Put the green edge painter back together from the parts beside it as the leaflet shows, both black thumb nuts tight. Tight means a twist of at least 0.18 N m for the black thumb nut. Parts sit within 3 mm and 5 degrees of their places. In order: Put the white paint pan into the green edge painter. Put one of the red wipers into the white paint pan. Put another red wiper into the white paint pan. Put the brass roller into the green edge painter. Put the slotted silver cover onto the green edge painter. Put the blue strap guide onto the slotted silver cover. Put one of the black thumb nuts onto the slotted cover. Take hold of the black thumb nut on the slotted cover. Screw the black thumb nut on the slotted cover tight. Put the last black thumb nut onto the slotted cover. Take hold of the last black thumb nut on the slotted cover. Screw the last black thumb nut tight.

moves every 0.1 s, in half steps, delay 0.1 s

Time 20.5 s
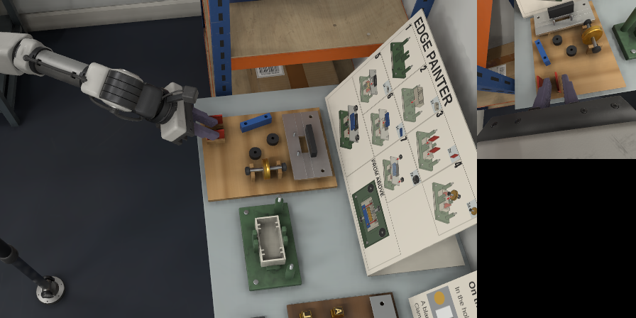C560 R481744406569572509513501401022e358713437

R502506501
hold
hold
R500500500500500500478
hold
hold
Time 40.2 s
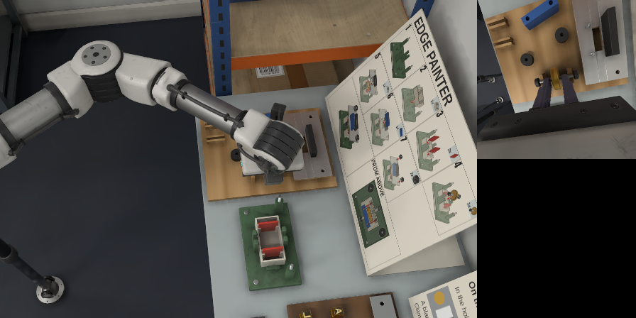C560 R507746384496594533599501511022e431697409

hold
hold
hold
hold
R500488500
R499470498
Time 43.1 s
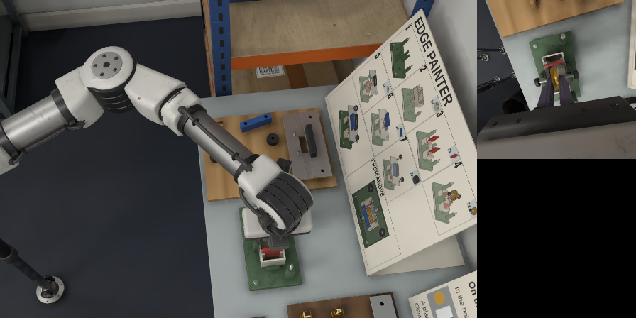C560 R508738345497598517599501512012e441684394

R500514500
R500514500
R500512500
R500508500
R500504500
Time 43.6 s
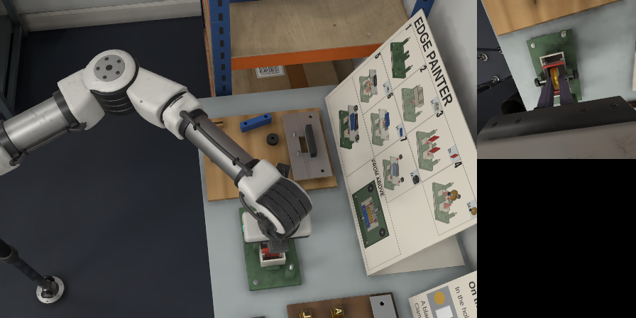C560 R508742345497598517599501512012e441686395

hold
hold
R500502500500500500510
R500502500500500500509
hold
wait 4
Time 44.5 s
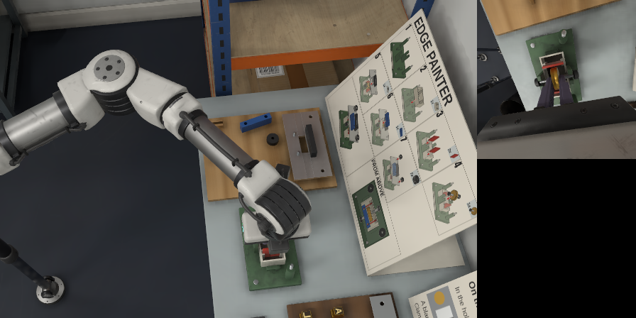C560 R508742345497598517599501512017e441687395

hold
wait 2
R500484500
R501464502500502500540
R507442521505516495540e490462506
R513436543511530491540e481454516
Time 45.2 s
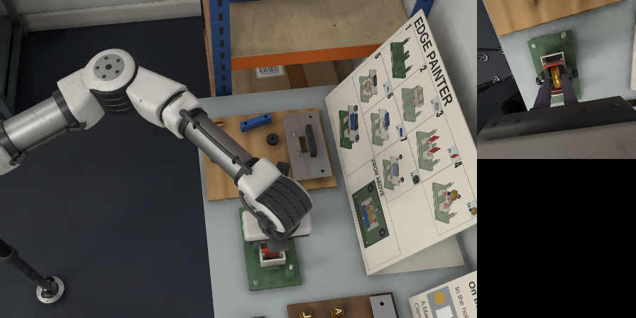C560 R508739345497598517599501511021e441685394

R522460569518548486540e471464531
R530492587524562482540e459480549
R534512595526570480540e450490561
R534512595527570478540e442496567
R534512593527570478527e436500567
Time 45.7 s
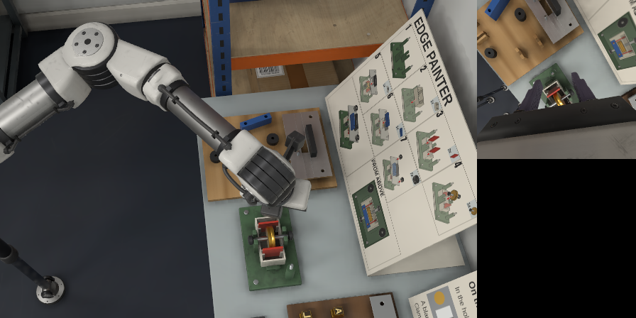C560 R514732363520593530594490467065e433678404

R533512590525570478500e429504568
R533512590525572478500
R534510588527572478500
R532510586527570478500
R529510581524566480500
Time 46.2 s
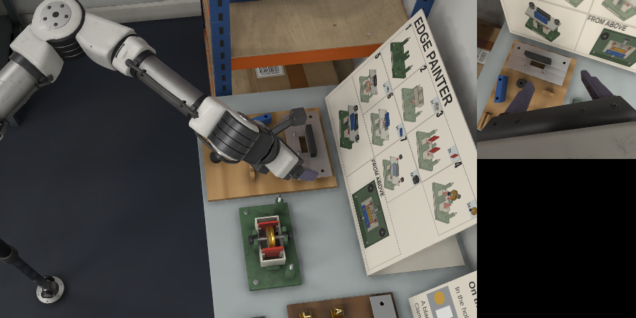C560 R523735386555579526554490416092e415680421

R523512567519556483500
R518510549514540487500e461516522
R511512528508524492500
R507512512
R501508502501504498500
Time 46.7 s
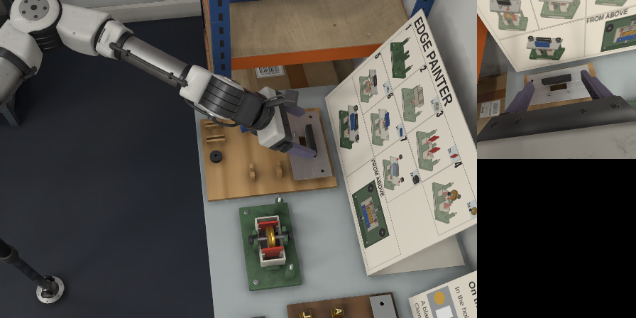C560 R528738401572568510513501401092e402686429

hold
R499500502500500500500
hold
hold
hold
hold
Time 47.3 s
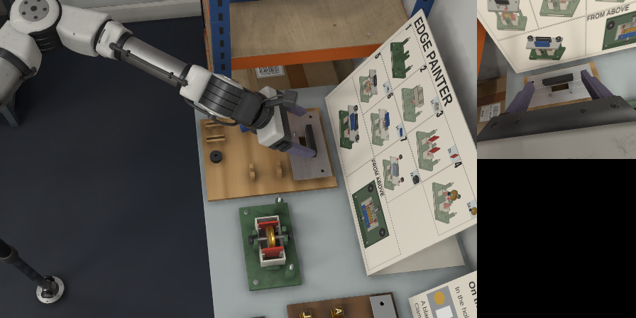C560 R529739402573568509511501401092e402687429

hold
R508512500
R516526502
R520536503
R516536502
R512526501
R508518500
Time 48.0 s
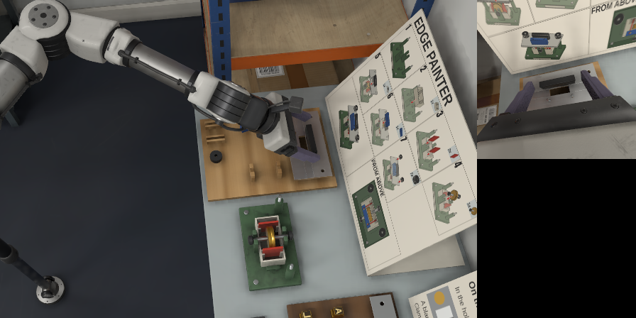C560 R532745402573568509511501401092e405691428

hold
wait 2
R500500500500500500467
R500500500
hold
hold
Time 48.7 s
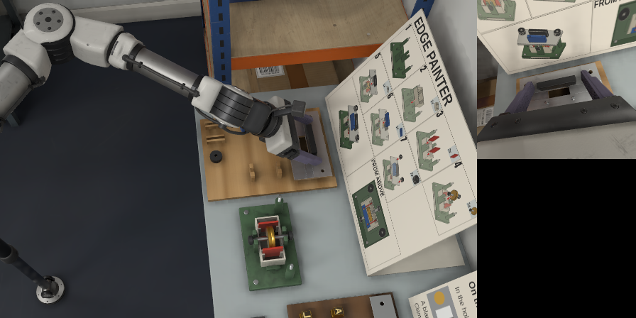C560 R533747402573568509511501401092e406692428

hold
hold
hold
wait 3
R500484500
R498464499
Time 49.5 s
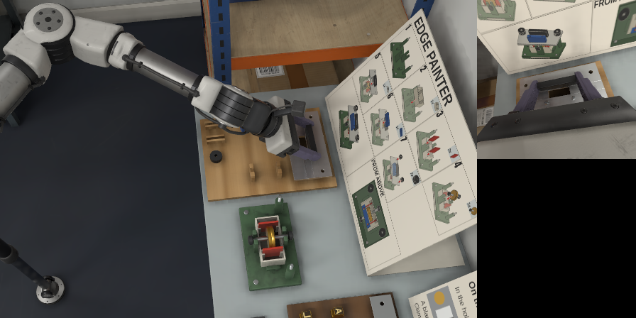C560 R533747402573568509511501401070e406692428

R494432490
R488414476e493442496
R475422449
R463446425
R453470406
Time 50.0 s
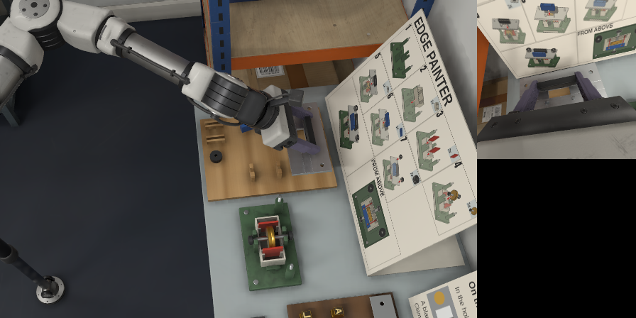C560 R529731395573568509511501401070e405682427

R451482399
R450490397
R452492397
R452492397
R449492399e532480476
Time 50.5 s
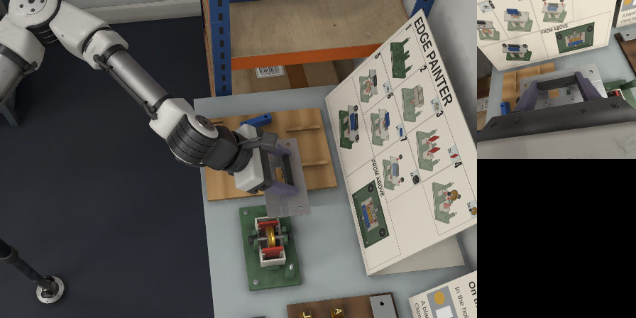C560 R517727369573568509512501401070e406677425

R451492401e535478472
R453494406
R466506428500500500500
R477518454
R489522478
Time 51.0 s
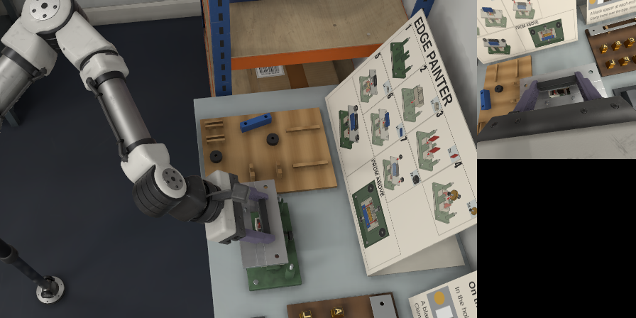C560 R506727347573567509512501401070e415674419

R496516493
hold
hold
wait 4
R512500501
R526500503
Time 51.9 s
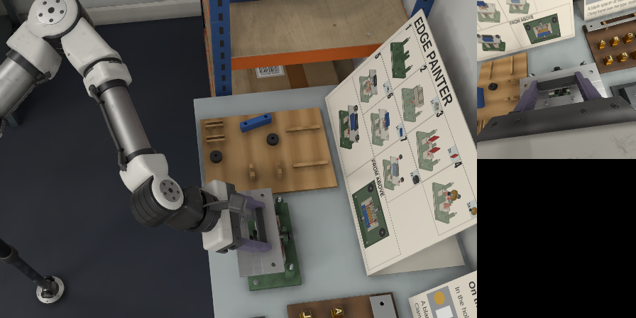C560 R505730346573568509512501401070e417675418

R538502504
R542504505
R530508504
R512512501501500498500
R499514502
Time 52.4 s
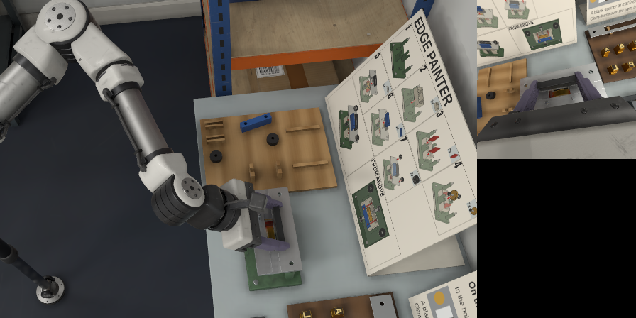C560 R513731347573568509512501401070e420677416

R498516501
R499516502
R500516500
R500514500
R500510500
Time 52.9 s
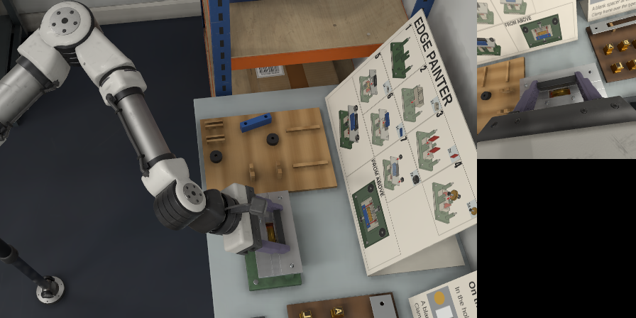C560 R513735347573567509512501401070e421680416

R500504500
hold
hold
R500502500500500500515
hold
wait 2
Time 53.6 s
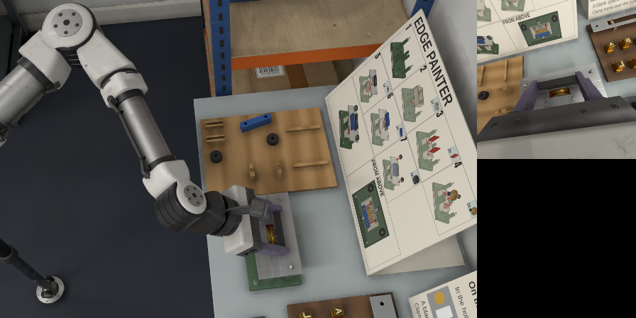C560 R513737347573567509512501401079e421681416

hold
hold
R500484500
R499466502500498500500
R497442518500488500500e491458495
R498436537500472500507
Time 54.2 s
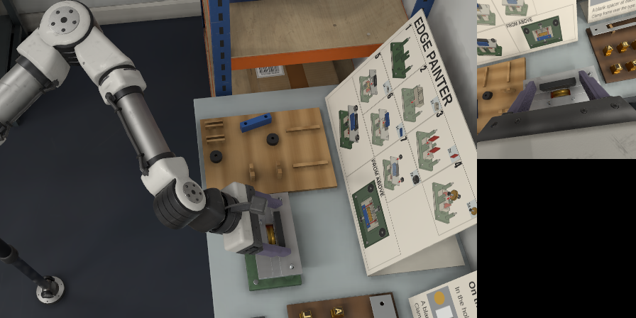C560 R513732347573567510513501401085e421679416

R496462565499452502500
R492500587499436502500
R489522601499426502500
R487526600500424500500
R487526598500424500500e523512484
